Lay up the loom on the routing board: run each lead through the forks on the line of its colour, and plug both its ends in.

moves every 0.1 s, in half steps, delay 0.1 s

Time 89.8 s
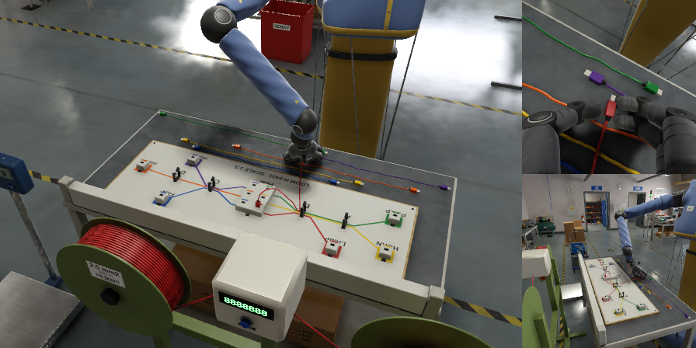C540 R550791621513582555599484501020t500478658i515521660m485521660e473648621

R503498500
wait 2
Rt500503500i500496500m500497501
Rt500505500i500495500m500495500
Ri500495500
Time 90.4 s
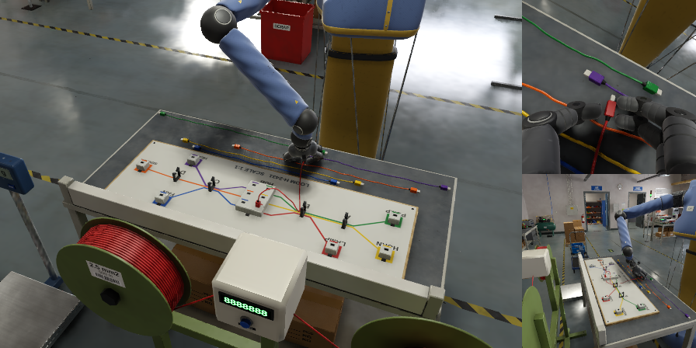C540 R550791621513582555599484501019t500479659i515520660m485520660e473648621

Rt500504500i500495500m500495500
Rt500503500i500495500m500495500
Rt500503500i500495500
Rt500498500i500495500m500499500
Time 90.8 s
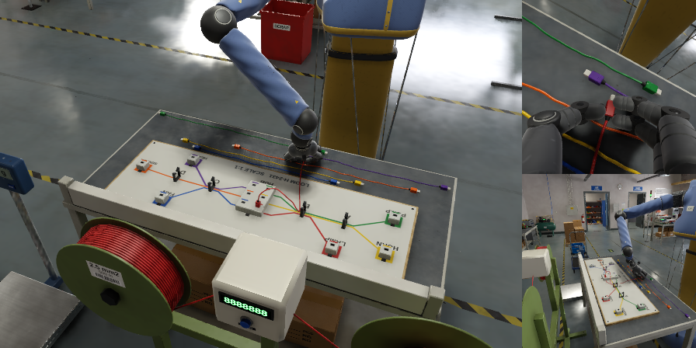C540 R550791621513582555599484501009t500484659i515514660m485515660e473648621

Ri500495500m500501500
Rt500501499i500500499m500499500
Rt500505498i500498499m500497499
Rt500508496i500497497m500494497
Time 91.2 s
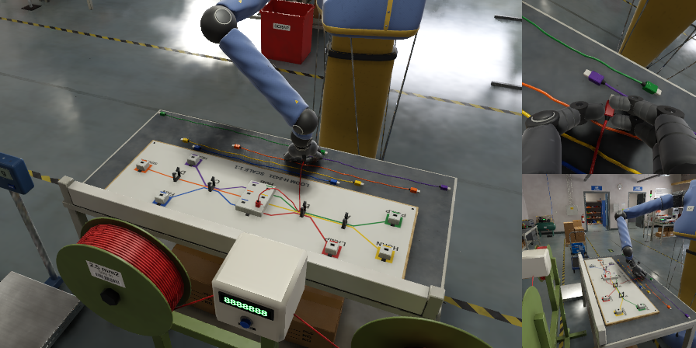C540 R550791621513582555599484501007t500482659i515509660m485515660e473648621

Rt500508496i500495497m500493497
Ri500496498m500492497
hold
hold
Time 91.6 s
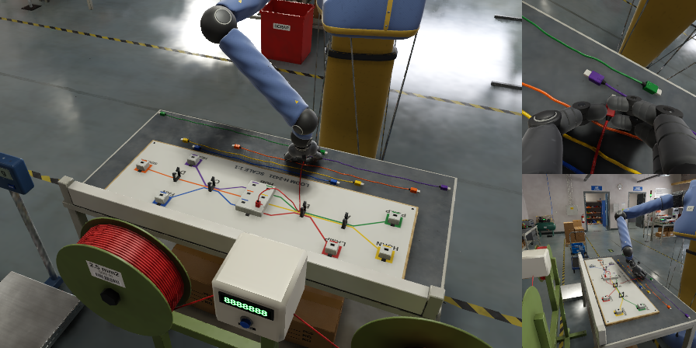C540 R550791621513582555599484501002t500486658i515506657m485515660e473648621

R501492502i500499500m500491497
R501482502t500512493i500495498m500487494
R506468501497500500500t500515491i500493496m500485492
R510456500494500499500t500512493i500496498m500487493
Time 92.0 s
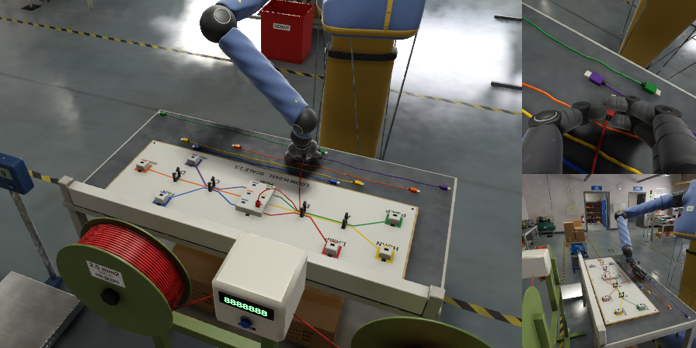C540 R550789621513582555599484501001t500486658i515504657m485515660e472647621

R519448499486504501500t500508495i500500501m500488494
R529442496476506500500i500502502
R544440493464508499500e454462536
R557442493457512499500t500509495i500501500m500487494
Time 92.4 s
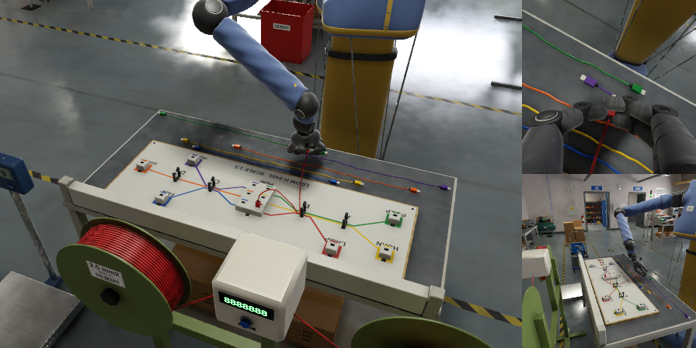C540 R553779619514588545599484500000t500487659i515502656m485516661e466641626

R568438488453520497500t500511494i500498499m500486493
R574436486454526494500t500512492i500496498m500484492
R580434484459532491500t500514491i500495497m500482491e472496533
R587432484465536486500t500515489i500495496m500481489e484502522
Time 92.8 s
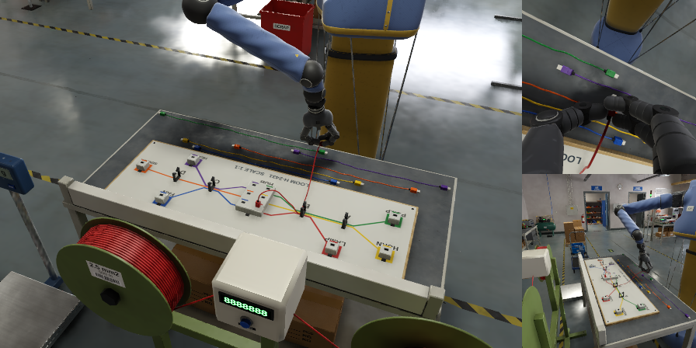C540 R567766616519597512598482492000t500487659i515501656m485516661e458636633

R594434479474538484500t500517488i500494496m500479488e498510504
R598440476480540482500e519516486
R604458469488538484500t500518488i500493496m500478487e537520463
R607480464495536486500e559530445
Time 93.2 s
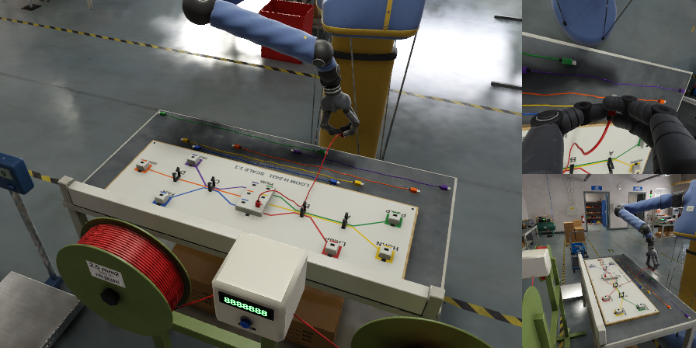C540 R587752611528595485590468470000t500487659i515500655m485516661e460637631

R609506460502536489500e581540434
R610528457504536492500e596548431
R607540460505534494500e603554438
R602544463505530496500e599554446
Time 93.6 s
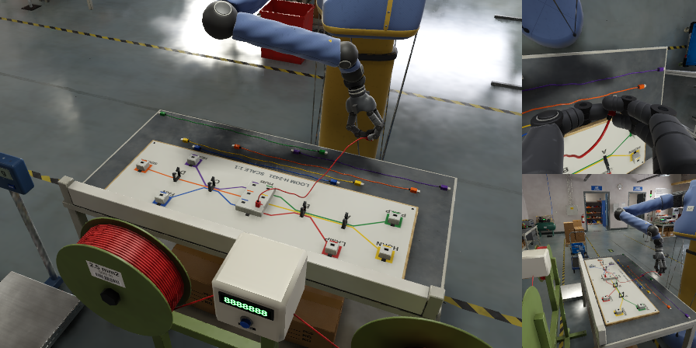C540 R610753601531593477576462447000t500488659i515499656m485516661e478644615

R586548475503524498500e586554462
R567548486500518497500e562550480
R548546498500510497500m500476487e534546495
R534544505500502497500e515542507
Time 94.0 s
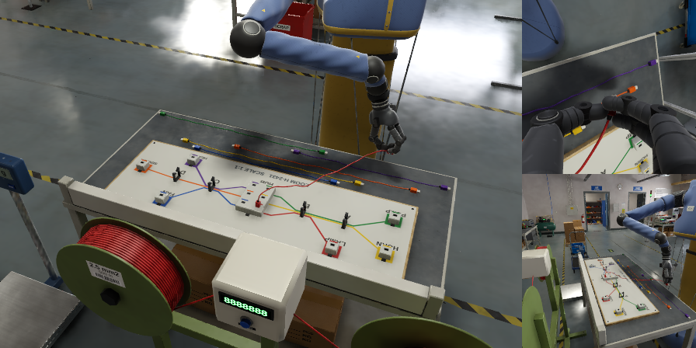C540 R628763595528593475564462433000t500488659i515499656m485516661e498655606

R521540509500500497500e504536512
R519534509500500497500e498530511
R515524507500498497500t500518489i500494496m500477487e498522511
R511514505t500514492i500496498m500480489e496514508
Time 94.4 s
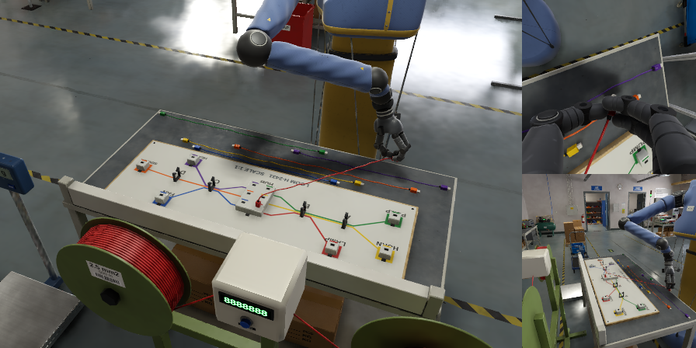C540 R634773596530592476562462431000t500487659i515499656m485516662e502663607

R506506505t500511494i500499500m500482491e495508506
Rt500509495i500501500m500484491e495502504
hold
hold
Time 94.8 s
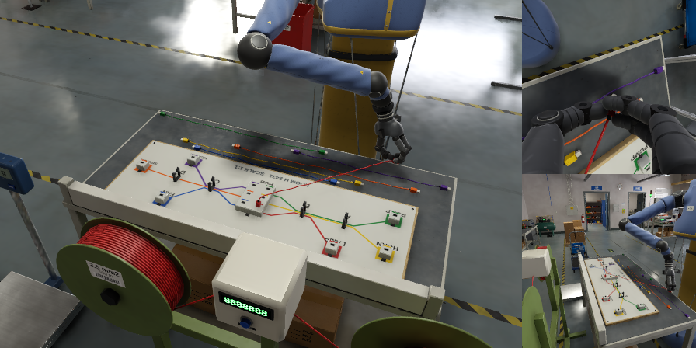C540 R635775596531592476562461432000t500487660i515500657m485515662e502665607

R497490500
R492480496498502501500
R487464485498504501500
R481448474501508502500e486458491
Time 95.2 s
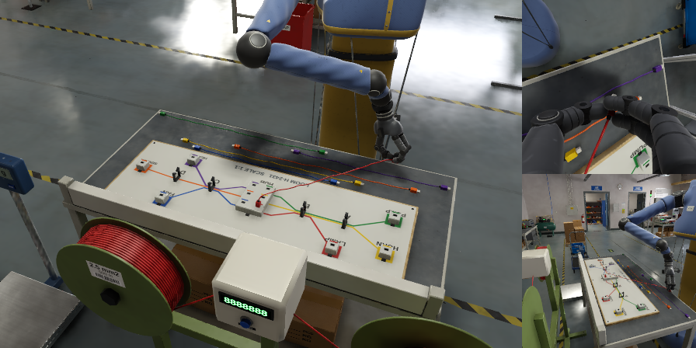C540 R634773596531592475562461432000t500487660i515501657m485515662e501664607

R479430458502512503500e491442481
R481416442504516502500t500510494i500498499m500484491e494430477
R484406430507522503500t500512492i500497498m500482489e498424474
R486400423508524501500t500514491i500495497m500481488e507422475
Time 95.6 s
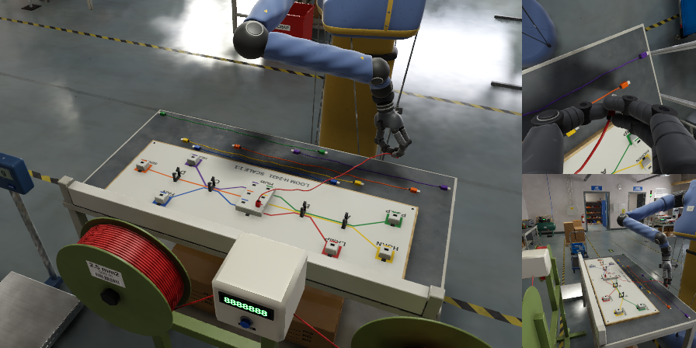C540 R629759587528592474556462426000t500487660i515501657m485515662e499652604

R490398421508526501500t500516489i500494496m500479487e507418475
R490398421508526501500t500517488i500493495m500478486
R487400421510524500500t500519487i500492495m500476485
R481404420511524502500
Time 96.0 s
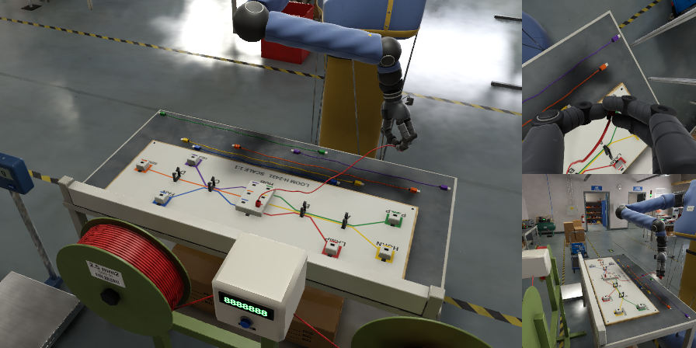C540 R626737570523594475541467415000t500487660i515500656m485516662e501635599

R470410418514522499500t500518488i500493495e494434495
R461416419518520497500
R450426420522516496500t500519487i500493495
R444438427522514496500t500516489i500495496m500478486
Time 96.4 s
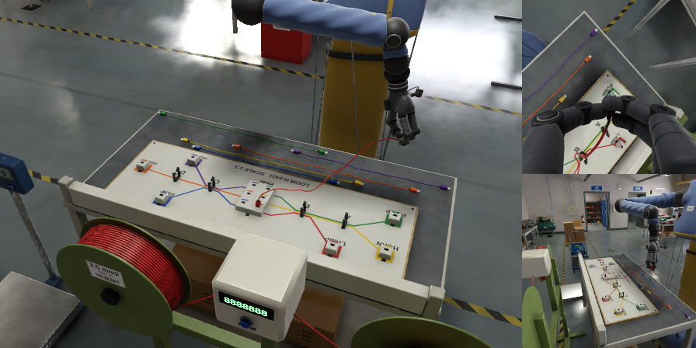C540 R619718552521596482525477406000t500487660i515499656m485516662e499621598

R449454436516510495500t500513492i500498498m500480488e486464505
R460470448512506496500t500509495i500500499m500483491
R470486462507504500500i500501500e499460498
R481496474
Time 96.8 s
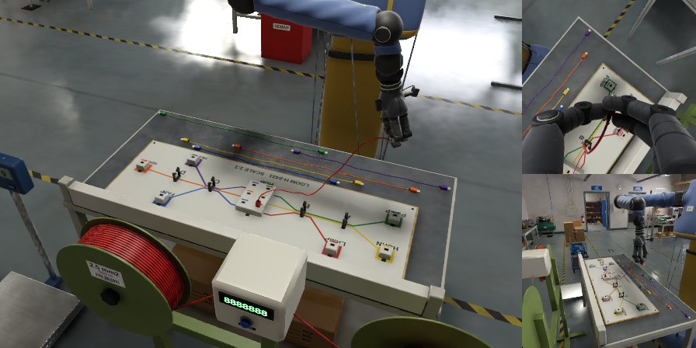C540 R608708538524597494517490402000t500487660i515500657m485515662e496614599

R491498484t500510494i500499499m500483490
R495502494
R496500498t500509495i500499500
R500498500
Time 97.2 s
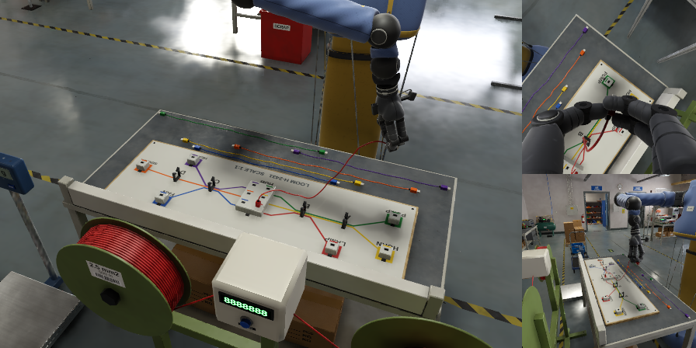C540 R605708533523597495517491402000t500487660i515500657m485515662e497610599

hold
hold
hold
hold
hold
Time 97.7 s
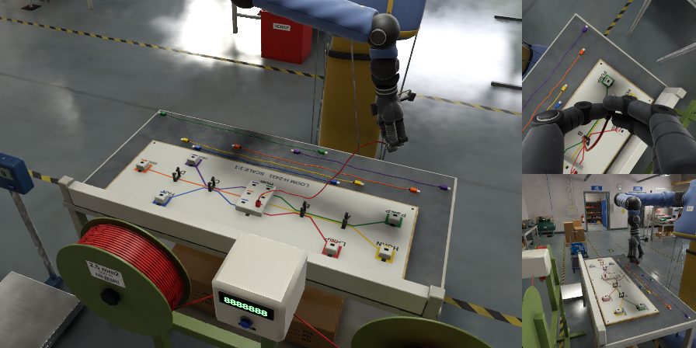C540 R604708533523597495517491402000t500487660i515500657m485515662e497610599

R502498503
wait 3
R501502502
R498508501
R493516497
R489522495
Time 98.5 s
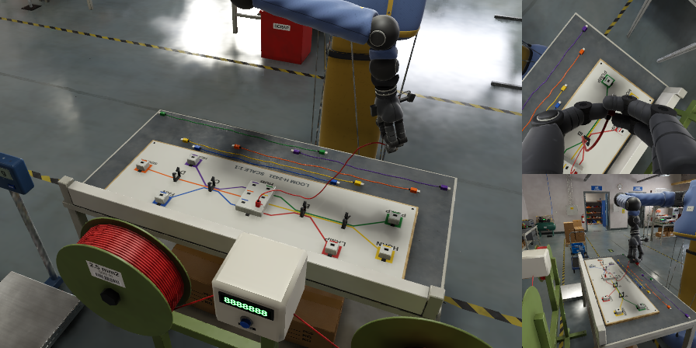C540 R604709533523597495517491402000t500487660i515500657m485515662e496611599

R486528495
R485532493
R488532497499500498500
R491528501
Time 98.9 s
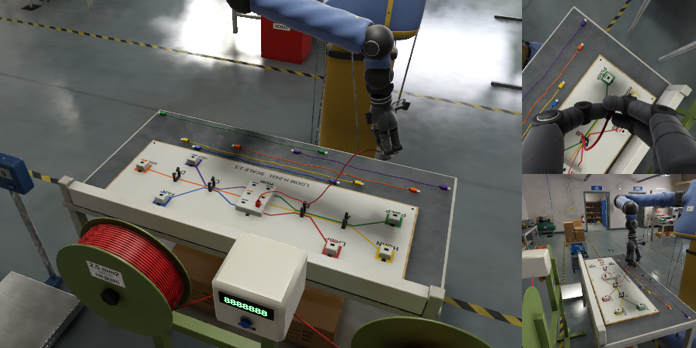C540 R601716531523597495517491402000t500487660i515500657m485515662e495615600

R495524514e494514502
R500524520
R501524522
R499526518
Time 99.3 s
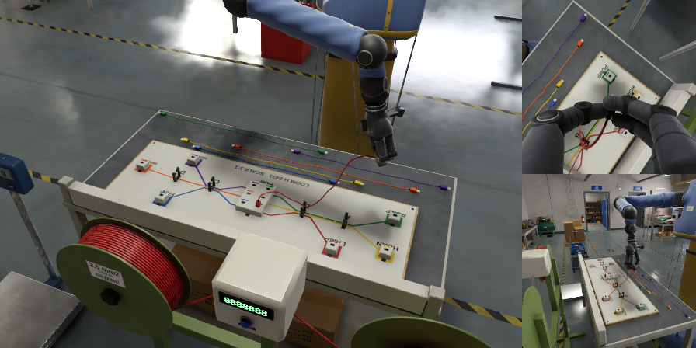C540 R599722533524597494517490402000t500487660i515500657m485515662e493618601

R496524508
R493522500
R493516497
R496510498
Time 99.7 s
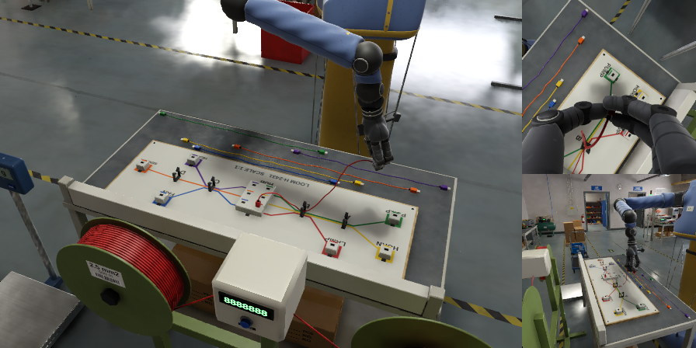C540 R598728535524597494517490402000t500487660i515500657m485515662e492622602

hold
R501498502
hold
hold
hold
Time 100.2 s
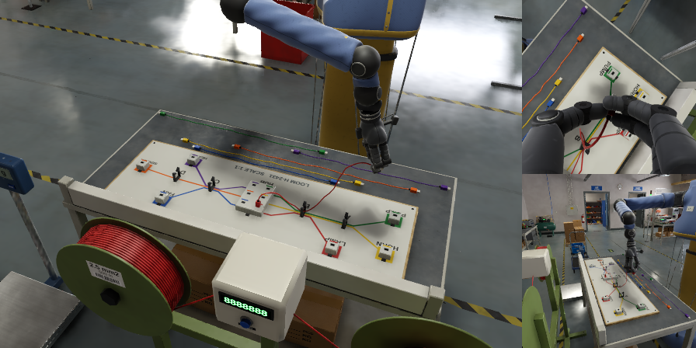C540 R597729534524597494517490402000t500487660i515500657m485515662e491623602

R506490501
R509480499503500500500
R513464498504500499500e515482489
R516452495506500498500e516474488
R520440493508500497500e519472486
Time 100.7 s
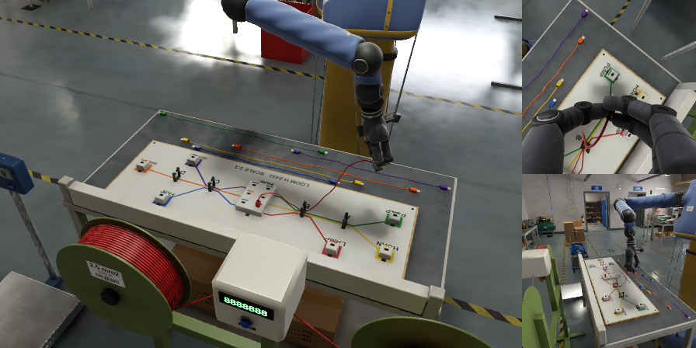C540 R598726534524597496516492402000t500487660i515500657m485515662e493620601

R522436489510500497500e525474487
R516438481510500497500e529470482
R509448471512500496500t500510495i500499499m500482489
R498458457511500495500t500509495m500483489e534448483
